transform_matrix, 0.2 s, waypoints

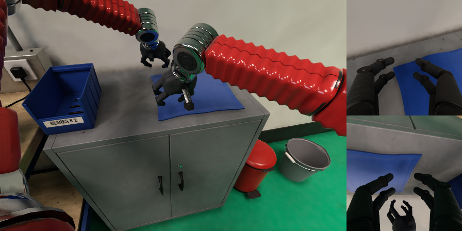R 494 297 980, 31 47 -82, -81 58 3, 44, tips 18 -31 147, 18 29 147, -18 29 147, -18 -29 147. L 677 487 986, 58 31 -75, 46 -89 -2, 45, tips 18 31 147, 18 -29 147, -18 -29 147, -18 29 147. Camera 120 46 1293, 63 40 -66, 54 -84 0
right matrix: -0.493 -0.814 0.307 0.494 -0.662 0.580 0.475 0.297 -0.565 0.031 -0.825 0.980; gripper: 0.044; thumb: 0.018 -0.031 0.147; index: 0.018 0.029 0.147; middle: -0.018 0.029 0.147; ring: -0.018 -0.029 0.147
left matrix: 0.674 0.455 0.582 0.677 0.329 -0.890 0.315 0.487 0.661 -0.021 -0.750 0.986; gripper: 0.045; thumb: 0.018 0.031 0.147; index: 0.018 -0.029 0.147; middle: -0.018 -0.029 0.147; ring: -0.018 0.029 0.147

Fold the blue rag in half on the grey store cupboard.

right matrix: -0.421 -0.854 0.308 0.495 -0.677 0.521 0.519 0.306 -0.604 0.010 -0.797 0.970; gripper: 0.039; thumb: 0.018 -0.029 0.146; index: 0.018 0.030 0.147; middle: -0.018 0.030 0.147; ring: -0.018 -0.030 0.147
left matrix: 0.622 0.487 0.614 0.686 0.340 -0.873 0.349 0.487 0.706 -0.009 -0.708 0.972; gripper: 0.038; thumb: 0.018 0.029 0.147; index: 0.018 -0.030 0.147; middle: -0.018 -0.030 0.147; ring: -0.018 0.030 0.147
